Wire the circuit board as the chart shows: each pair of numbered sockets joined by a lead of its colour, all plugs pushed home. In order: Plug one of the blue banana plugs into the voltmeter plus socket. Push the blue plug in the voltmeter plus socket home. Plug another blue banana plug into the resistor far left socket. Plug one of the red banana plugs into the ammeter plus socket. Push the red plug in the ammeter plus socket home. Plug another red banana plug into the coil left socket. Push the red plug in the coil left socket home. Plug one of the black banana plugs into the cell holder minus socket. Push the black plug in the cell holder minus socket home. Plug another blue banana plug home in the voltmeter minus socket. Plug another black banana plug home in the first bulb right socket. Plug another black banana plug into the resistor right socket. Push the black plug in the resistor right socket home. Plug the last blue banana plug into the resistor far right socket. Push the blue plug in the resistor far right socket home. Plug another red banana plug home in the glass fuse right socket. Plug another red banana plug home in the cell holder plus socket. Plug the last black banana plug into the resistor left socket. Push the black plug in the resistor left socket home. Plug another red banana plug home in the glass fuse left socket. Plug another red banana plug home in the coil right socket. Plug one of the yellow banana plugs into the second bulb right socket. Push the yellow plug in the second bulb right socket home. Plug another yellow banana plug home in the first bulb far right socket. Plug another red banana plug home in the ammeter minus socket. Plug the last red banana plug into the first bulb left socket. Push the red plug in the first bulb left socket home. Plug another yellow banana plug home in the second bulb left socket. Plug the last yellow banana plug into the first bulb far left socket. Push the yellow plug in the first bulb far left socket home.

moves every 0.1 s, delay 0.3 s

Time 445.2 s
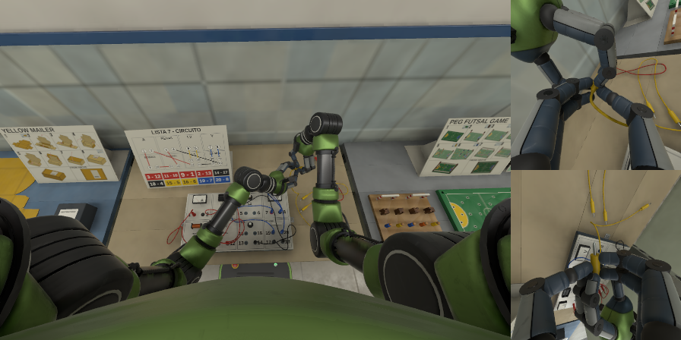C562 R543676343498591459550466421007t500487629i512512630m488511629e555653273 L539675342568534565541555428002t500509644i512487646m488493644e446657248 E500562

R500501499t500497499i500505500m500505500 Lt500491496
Rt500495500i500505500m500506501 Lt500497499i500512496m500497501
Lt500501501i500508497m500494502
R500500499t500498501 Lt500499500i500509497m500495502
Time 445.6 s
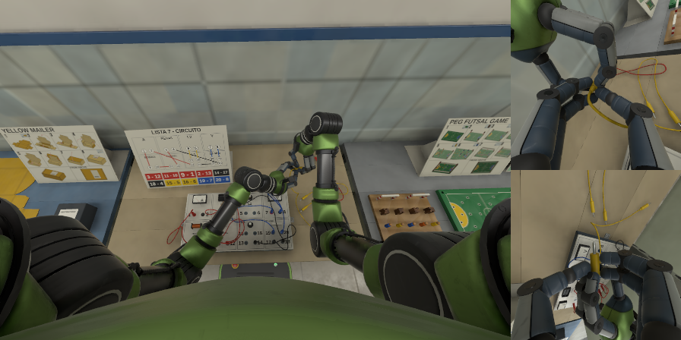C562 R543676343498591459550465421011t500485629i512513630m488512630e555653273 L539675342568534565541555428000t500507643i512487646m488497642e446657248 E500562

R500498500 L498500498t500493497i500511496m500501500
R501496502 L496499497t500489495i500512495m500504498
R504491505501499499500 L491498495499500500500
R507486507502497498500t500503500i500497500m500497500 L485495492498498501500
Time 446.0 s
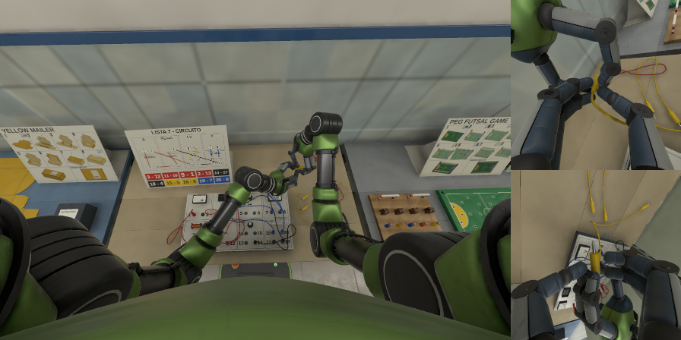C562 R543676343498591459550465421021t500480629i512518631m488518630e555653273 L539675342568534565541555427003t500510644i512488646m488492644e446657248 E500562

R510486505505491495500t500502499i500499499m500499499 L475490488493492501500t500491496i500513495m500501500
R512488500509483491500t500503500i500497500m500497500 L465486483487485502500
R514495491513474486500t500502499 L457483478480477502500
R515501484515467482500t500501501 L453485473474471503500t500490496i500515494m500502500
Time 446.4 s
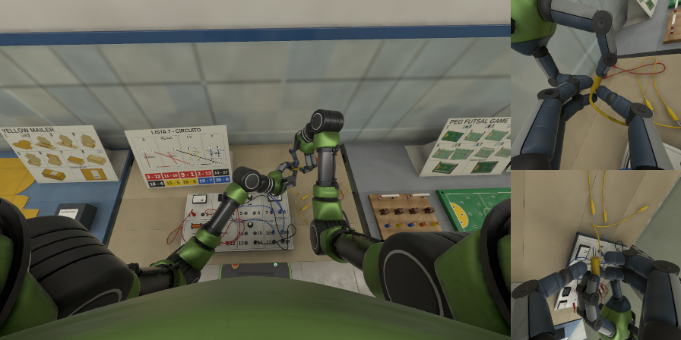C562 R544674345499591459550466421021t500480629i512519631m488518631e555653275 L538674342568534564541555427000t500508644i512488646m488496642e445657247 E500562

R516505480515462479500t500502499i500499499m500499499 L453491467470467504500t500487494i500517492m500504498
R516508479514460477500t500500501i500500501m500500501 L456500463467466505500t500485492i500520491m500506497
R517509479511459476500i500500501m500500501 L461510460466466507500t500483490i500522489m500507496
R516510479508458476500 L466519459466466508500t500481489i500525488m500508496
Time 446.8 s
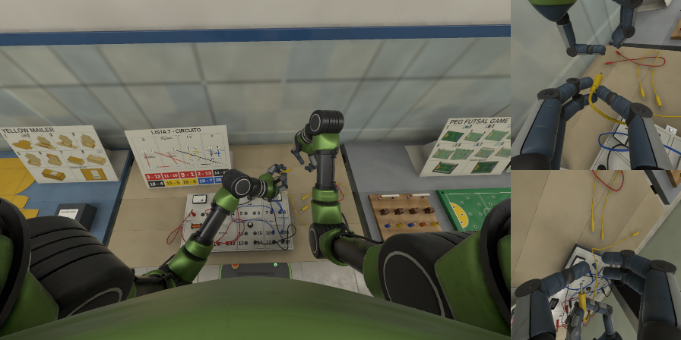C562 R549671344519594474564467431015t500483629i512516630m488516630e554654271 L524670335553549569556542428000t500508644i512488647m488496643e440657239 E500562

R516510478504458476500 L472527462466466510500t500479488i500527486m500509495
R515511478502458476500 L477531466467465511500
R514512478500458475500i500500499m500500499 L483534474468464512500
R512513478498457475500 L487537480469464513500
